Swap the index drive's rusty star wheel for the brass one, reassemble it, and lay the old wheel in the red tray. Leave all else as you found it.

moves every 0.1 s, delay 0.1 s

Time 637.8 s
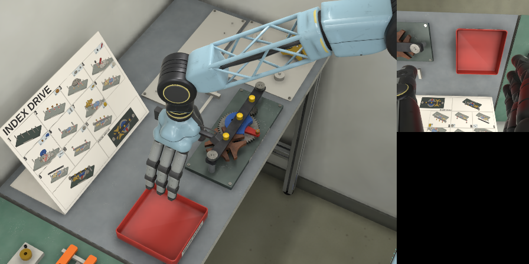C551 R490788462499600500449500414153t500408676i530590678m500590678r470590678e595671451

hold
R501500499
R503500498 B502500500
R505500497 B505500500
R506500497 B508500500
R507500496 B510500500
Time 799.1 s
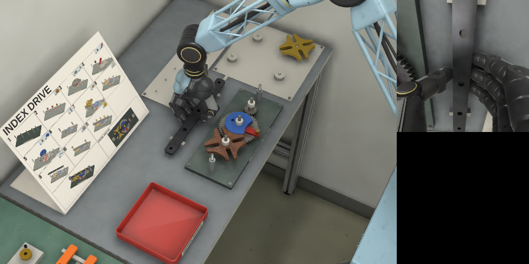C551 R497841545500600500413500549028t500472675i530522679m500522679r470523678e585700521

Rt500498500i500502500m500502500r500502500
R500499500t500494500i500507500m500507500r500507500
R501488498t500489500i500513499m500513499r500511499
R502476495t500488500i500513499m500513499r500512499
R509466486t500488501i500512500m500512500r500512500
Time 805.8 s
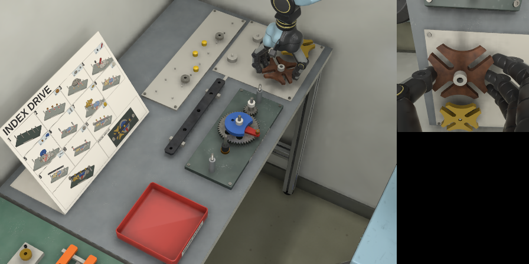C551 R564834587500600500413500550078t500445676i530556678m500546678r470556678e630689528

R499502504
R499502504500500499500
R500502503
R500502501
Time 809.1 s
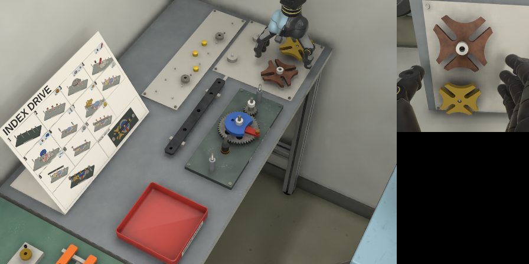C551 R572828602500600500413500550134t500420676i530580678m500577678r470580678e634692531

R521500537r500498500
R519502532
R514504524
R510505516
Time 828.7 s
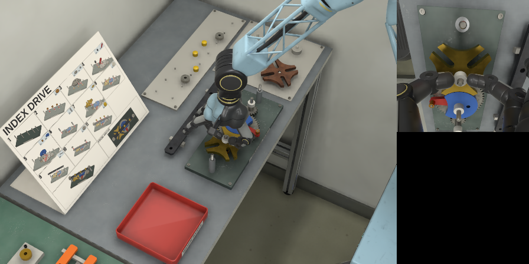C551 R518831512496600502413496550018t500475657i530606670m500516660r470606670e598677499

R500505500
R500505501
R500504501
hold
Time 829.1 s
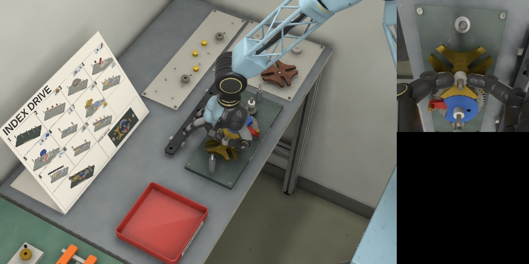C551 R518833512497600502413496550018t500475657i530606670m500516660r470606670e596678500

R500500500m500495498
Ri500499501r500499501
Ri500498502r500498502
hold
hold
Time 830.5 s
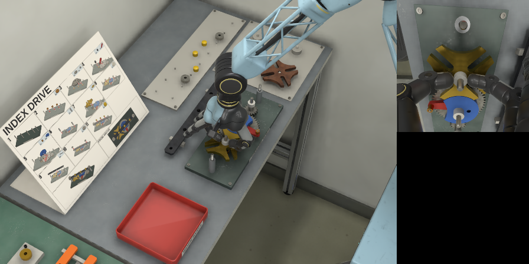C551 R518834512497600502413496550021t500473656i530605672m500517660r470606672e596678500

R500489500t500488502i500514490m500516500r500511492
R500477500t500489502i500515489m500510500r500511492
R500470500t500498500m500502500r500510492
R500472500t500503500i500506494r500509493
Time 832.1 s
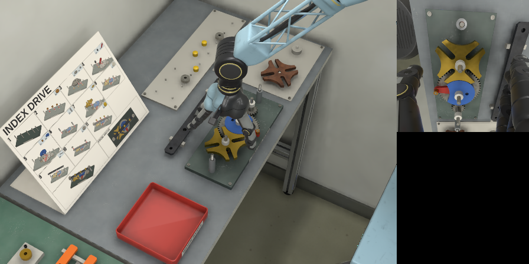C551 R518821512497600502413496550152t500413678i530590680m500588679r470590680e603672495

hold
R499500502t500500499i500501498m500498500r500497499
R493503510t500504499i500497499m500494500r500492500
R487506521t500508500i500493500m500491500r500489501
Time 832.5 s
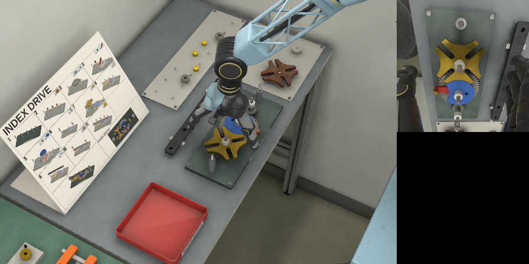C551 R517821513496600502413496550153t500409676i530589679m500589678r470591678e603672495

R480509533500500499500t500510500i500490500m500490500r500490500
R476510540499500498500t500510500i500490500m500490500r500490500e483526531
R474512542499500498500t500509500i500490500m500490500r500490500e483529533
R475512541t500507499i500490499m500490499r500489499
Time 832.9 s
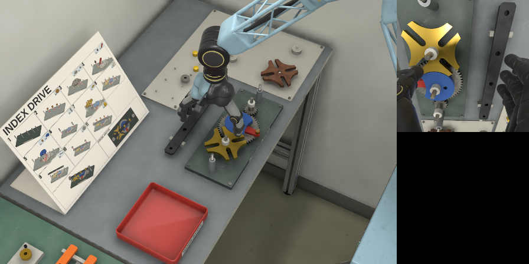C551 R508825528499600500413499550132t500420676i530576679m500576679r470577678e597680505

R478510535500500499500t500506499i500490499m500489499r500489499
R481509529t500506500i500490500m500489500r500489500
R486510522t500507500i500490500m500490500r500490500
R491510515t500508500i500489500m500489500r500489500
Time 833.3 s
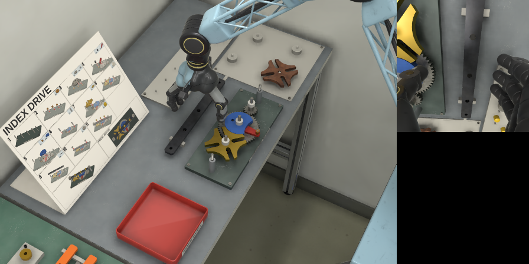C551 R499830542501600499413501550112t500428676i530564678m500562678r470563678e590692515

R495506508t500509500i500489500m500489500r500489500
Rt500510500i500489500m500488500r500488500
Rt500510500i500488500m500488500r500488500
Rt500510500i500489500m500495500r500495500
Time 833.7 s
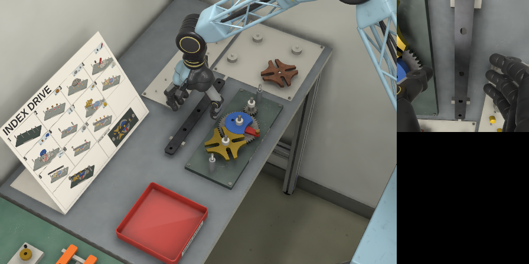C551 R497832545500600500413500550088t500437676i530551678m500549678r470550678e587695518

Rt500510500i500495500m500495500r500495500
Rt500510500i500496500m500497500r500496500
Rt500510500m500497500
Rt500501500i500499500m500499500r500499500
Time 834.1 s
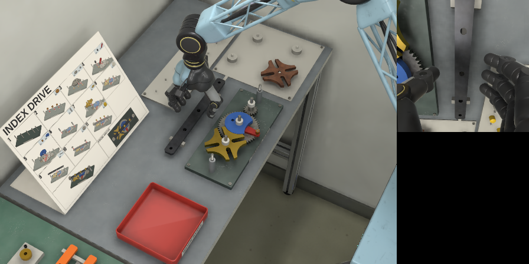C551 R497832545500600500413500550071t500448676i530543678m500543678r470543678e587695518

Rt500503500i500497500m500497500r500497500
Rt500502500i500499500m500499500r500499500
Rt500505500
Rt500501500
R500505500t500506499i500496500m500496500r500496500
R501515500500499500500t500503500i500497500m500497500r500497500
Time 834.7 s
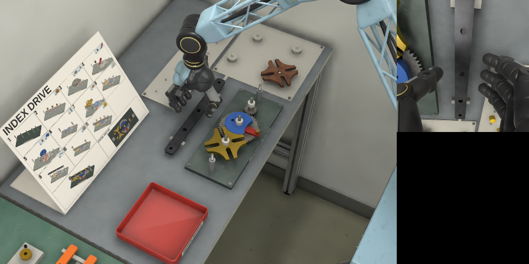C551 R497832545500600500413500550064t500454676i530541678m500541678r470541678e587696518

R501520499t500506500i500494500m500494500r500494500
R500518500t500507500i500492500m500492500r500492500
R501511500t500510500i500489500m500490500r500490500
R501505500t500511500i500488500m500489500r500489500
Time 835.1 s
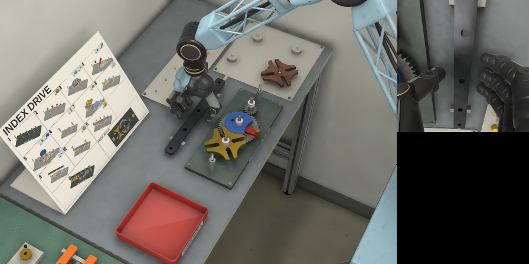C551 R497839545500600500413500549053t500459676i530535678m500535678r470536678e585698519

Rt500512500i500488500m500488500r500489500
Rt500512500i500489500m500488500r500488500
Rt500512500i500499500m500495500r500495500
Rt500504499i500497499m500498499r500499499
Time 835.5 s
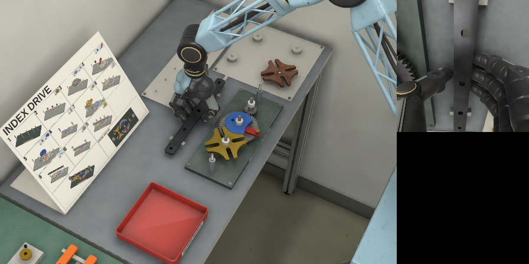C551 R498840545500600500413500549028t500471676i530522679m500523679r470523678e584699519

Rt500512495i500493497m500494497r500495497
Rt500520491i500487495m500488495r500489496
Rt500521490i500487495m500487495r500488496
Rt500523490i500485495m500486495r500487496
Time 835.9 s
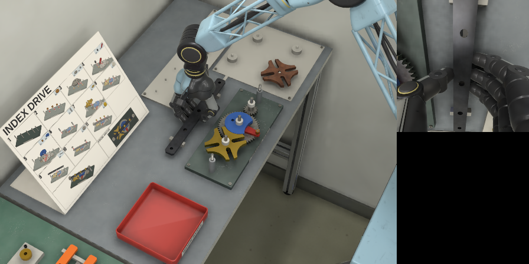C551 R498840545500600500413500549025t500474676i530522678m500522678r470522678e585699519

Rt500522491m500486496
hold
R500495500i500486496
R500488500e506497500
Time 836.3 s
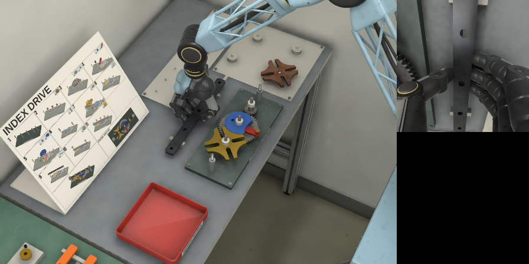C551 R498840545500600500413500549024t500474675i530521678m500521678r470522677e584699519

R500478500
R502468500
R507459495
R517456489
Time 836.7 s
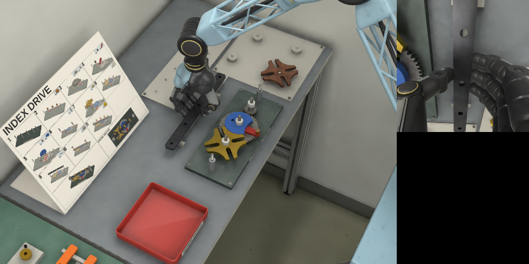C551 R498832545500600500413500549024t500474675i530521678m500521678r470522678e588695518

R529463483
R538477477499501500500e531470481
R540488476e529475482
R537494477e524479482
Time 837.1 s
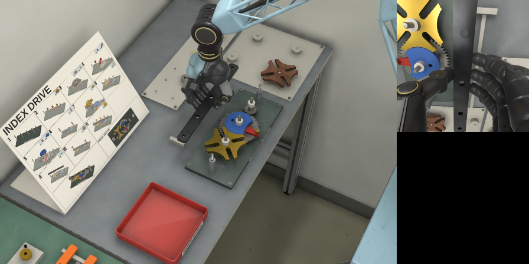C551 R511817537499600500413499550024t500474675i530521678m500521678r470522678e603679507

R532497480
R527499483
R521502488
R513506492
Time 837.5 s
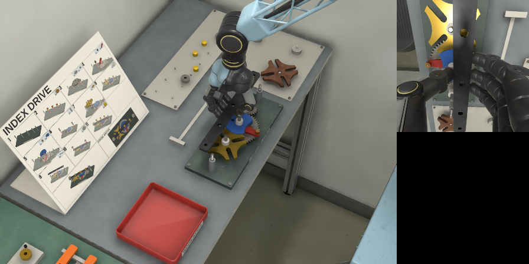C551 R524817529499600500413499550024t500474675i530521678m500521678r470522678e609674501

R507506496
R502503498
hold
hold
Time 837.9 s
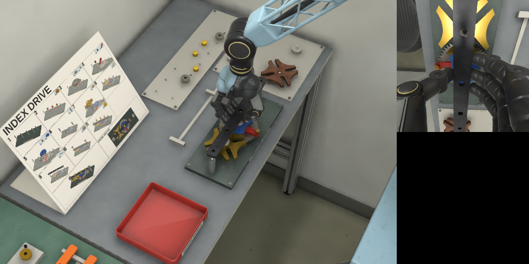C551 R527820527500600500413500550024t500474675i530521678m500521678r470522678e609673501

hold
R500499500
R498500500
R498501500500501500500
R499503500
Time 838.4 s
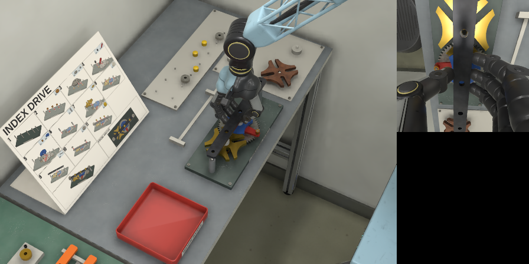C551 R527820527500600500413500550024t500474675i530521678m500521678r470522678e609674501

R500504500
R501504500
R500505500
R500504500
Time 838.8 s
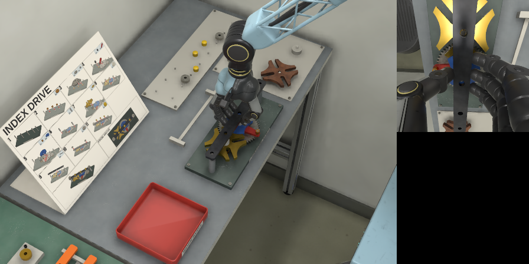C551 R527822527500600500414500550024t500474675i530521678m500521678r470522678e608674502

R500503500
R500503500
R500504500
R500504500
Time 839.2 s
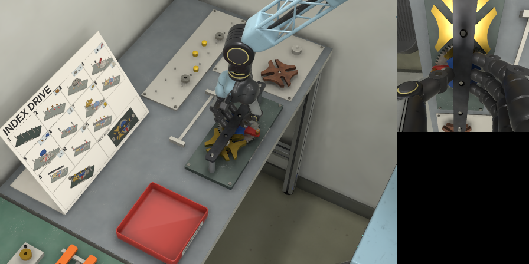C551 R527825527500600500414500550024t500474675i530521678m500521678r470522678e607675503

R500504500
R500504500
R500503500
hold
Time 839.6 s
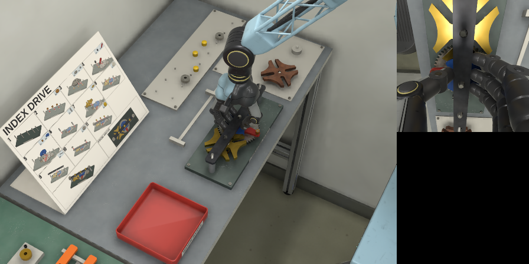C551 R527827527500600500414500550024t500474675i530521678m500521678r470522678e605676504

hold
R500502500t500511496i500493497m500493497r500494498
R500503500t500499500i500499500m500499500r500499500
R500503500i500501500m500501500r500501500
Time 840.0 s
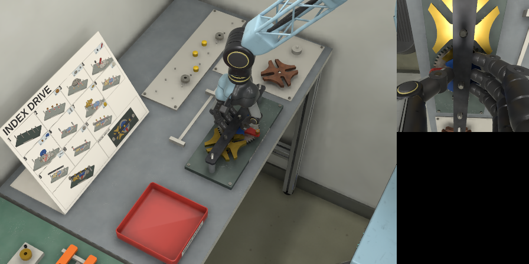C551 R527828527500600500414500550025t500474675i530521678m500521678r470522678e605676504

hold
Rt500501500i500502500m500502500r500502500
Rt500500499
Rt500496500i500506500m500506500r500505500
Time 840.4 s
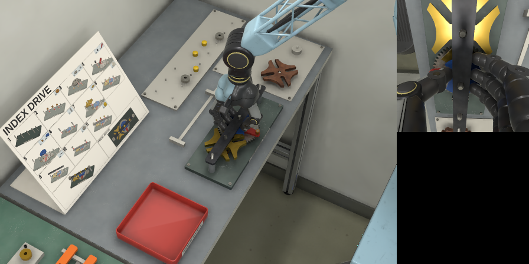C551 R527828527500600500414500550028t500471676i530522678m500523678r470523678e605677504

R500499500t500490500i500513500m500513500r500509500
R500488500t500489500i500516499m500515499r500509500
R500476500t500494500i500510499m500509499e512491491
R500470499t500499500i500502500m500502500r500503500e514489489
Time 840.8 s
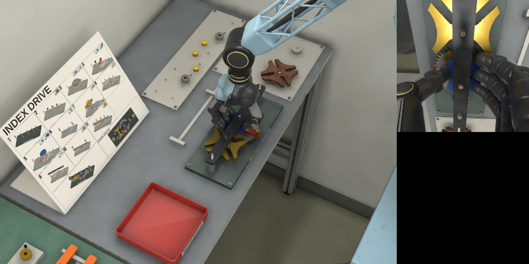C551 R527826527500600500414500550046t500464675i530533678m500533678r470531678e606676503

R500472500m500498500e512489488
R500483500i500497500r500501500e507494493
Ri500498500m500499500
R500500501
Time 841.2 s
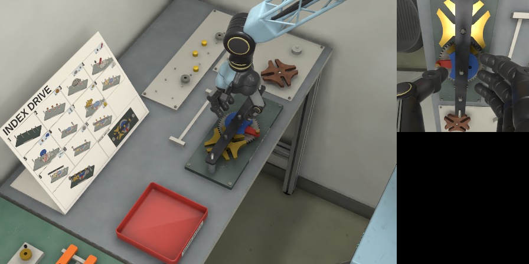C551 R527815527500600500414500550049t500463675i530535678m500535678r470534678e611672499

hold
R500500500i500501500m500500501r500501500
Rt500492503i500514503m500507503r500512502
Rt500474506i500542503m500525505r500537503
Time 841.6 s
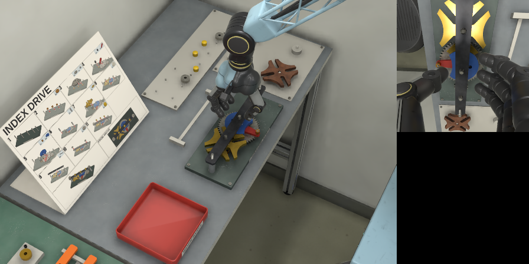C551 R527815527500600500414500550049t500463675i530534678m500535678r470534678e611672499

Rt500457503i500564494m500543502r500573490
Rt500454498i500570479m500543498r500567483
Rt500466495i500549477m500532495r500544482
Rt500482496r500518489
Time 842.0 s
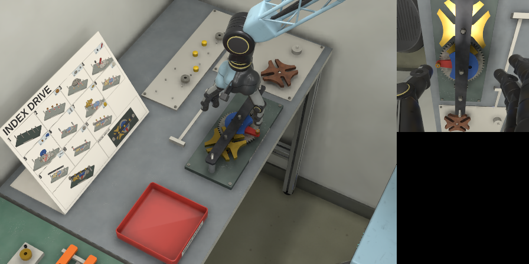C551 R527815527500600500414500550137t500420680i530607670m500580681r470606670e611672499

Rt500491497i500511491r500511492
Rr500510492
R499500502t500500499m500499500
R493500511t500504500m500495500
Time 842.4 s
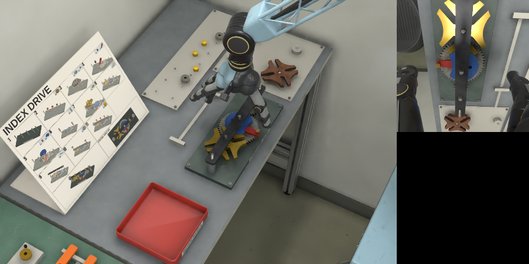C551 R527815527500600500414500550153t500408676i530623658m500590678r470620660e611672499

R486501522t500508500m500492500
R479501535t500510500m500490500
R473502544t500510499m500490499
R469506549501499501500t500509499m500490499
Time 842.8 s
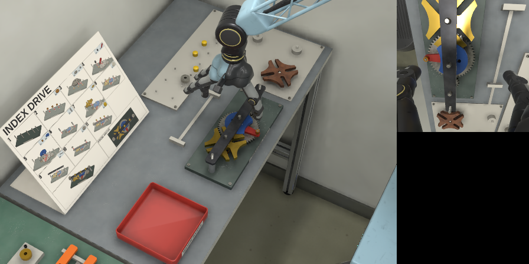C551 R521816536500600499414500550142t500416677i530624657m500581679r470624657e608676505

R467510552t500507499m500490499e480532533
R466514551t500506500m500490500e478536533
R466519550502500502500t500506500m500489500e476539530
R468520545t500507500m500489501
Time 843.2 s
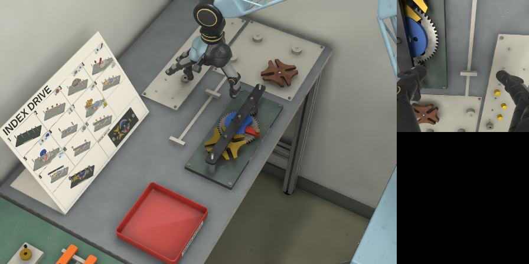C551 R507819558500600499413500550120t500425676i530624657m500568678r470625657e598691519

R472518541t500508499m500489500
R475515535t500508500m500489500
R479515529t500508500m500488500
R484513521t500509500m500488500
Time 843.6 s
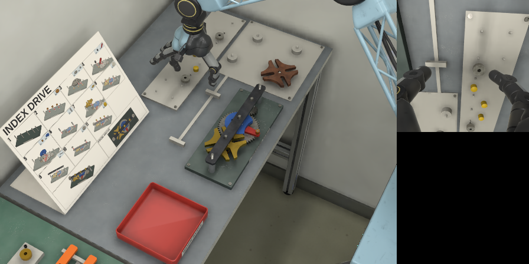C551 R495828577499600500413499550098t500434676i530624657m500555678r470625657e588707529

R489511514t500509500m500488500
R495507507t500509500m500488500
Rt500509500m500495500
Rt500509500m500495500
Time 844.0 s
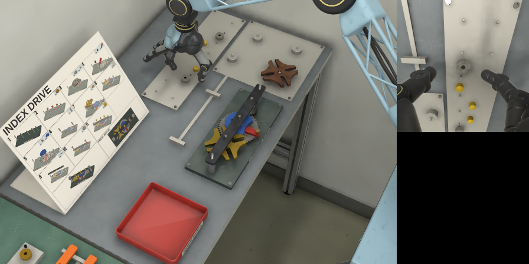C551 R490833583499600501413498550075t500443676i530624657m500541678r470625657e583715532

Rt500510500
Rt500511500
Rt500512500
Rt500504499i500499501m500491498r500499501
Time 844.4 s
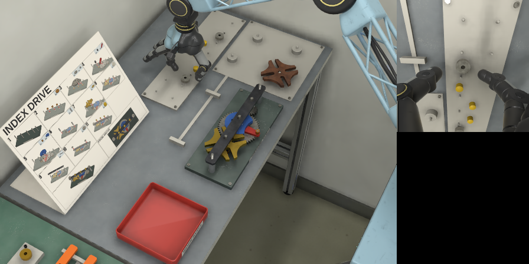C551 R490833583498600501413498550060t500454676i530624657m500536678r470625657e583715532

Rt500501500i500501500m500499500r500501500
Rt500502500
Rt500503500
Rr500499501
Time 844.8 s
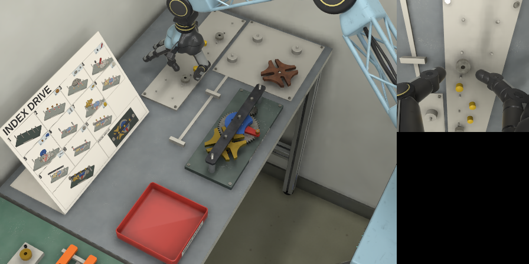C551 R490833583498600501413498550052t500459676i530625656m500534678r470625657e583715532

Rt500502500
R499503500t500503500m500497500
R498510499t500505500m500495500
R498515499t500505500m500495500
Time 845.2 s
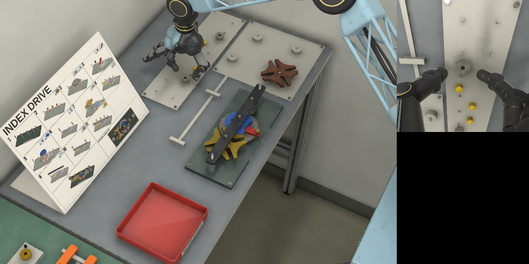C551 R489834583498600501413498550048t500462676i530625657m500534678r470624657e583715532

R499515499t500505500m500495500
R500510500t500505500m500495500
Rt500505500m500495500
Rt500505500m500495500
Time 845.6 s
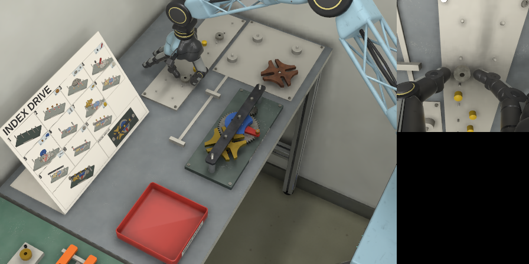C551 R489839583498600501413498550035t500469676i530625657m500527678r470624657e581718533

Rt500505500m500495500
Rt500505500m500495500
Rt500505500m500495500
Rt500499500m500495500
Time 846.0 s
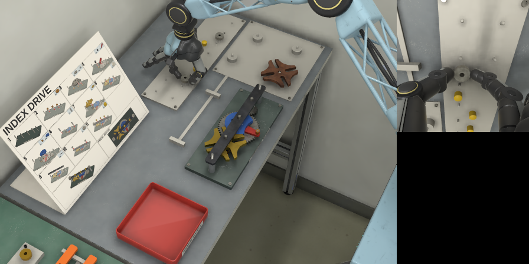C551 R489839583498600501413498550025t500474676i530625657m500522679r470624657e581718533

Rt500503499i500498501m500495498
R500497499t500506498i500495504m500490496r500496503
R500490499t500511496i500493506m500486494r500492507e504497501
R502479497i500492506m500487495r500492506
R508470492t500511497i500492506r500492506
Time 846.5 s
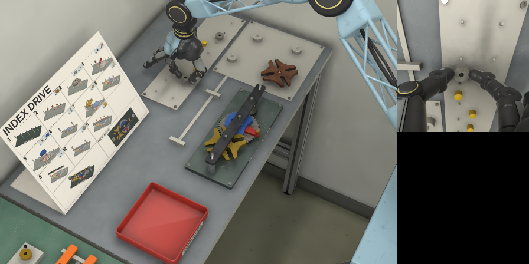C551 R489837583498600501413498550023t500474676i530621660m500520678r470621660e582717533

R514466479i500492506m500487495r500492506
R524470465t500510497i500492505r500492505
R532476457i500492505m500486495r500492505
R535479454i500492505r500492505e529458476
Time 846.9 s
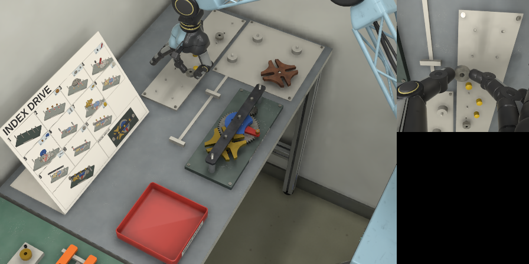C551 R495824574498600502413497550023t500475676i530611667m500520678r470611668e590703527

R532481455499495499500i500492505r500492505
R525485459499485499500i500492505r500493504
R518489465498474499500i500492504
R511493469498465499500
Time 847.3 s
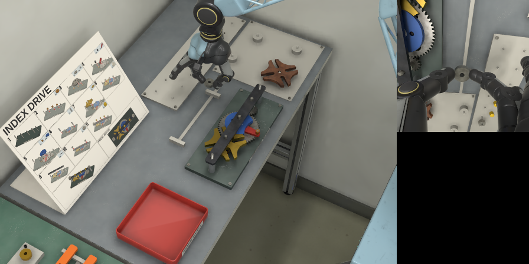C551 R508816555498600502409497541023t500475676i530601673m500520678r470601674e601687516

R507496473499460499500r500498501e516498505
R503498473499458499500e514502508
R501499473499458499500e511504509
R499499472499458500500
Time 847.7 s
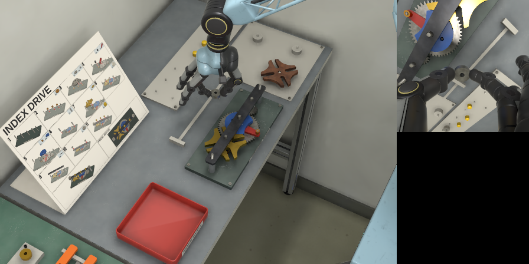C551 R512814540498600500403498476023t500475676i530596676m500520678r470598675e610685517

R498499471499458500500
R498500472499459499500
R498501472499459499500e504509512
R498500473499459500500e505510513
